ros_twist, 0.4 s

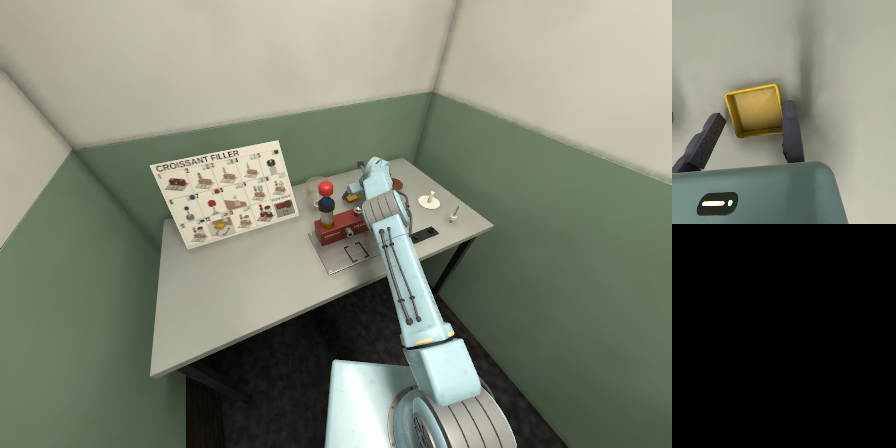R 843 158 29, 43 31 -85, 58 -82 0, 72. Base. Head 5 45. Camera 21 191 647, 70 6 -71, 8 -100 0

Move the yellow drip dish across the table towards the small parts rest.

twist: {linear: {x: -0.003, y: 0.006, z: -0.011}, angular: {x: 0.00, y: 0.00, z: 0.00}}
gripper: {position: 0.068}
cmd_vel: {linear: {x: 0.000, y: 0.000}, angular: {z: 0.000}}
head: {pan: 0.00, tilt: 0.00}
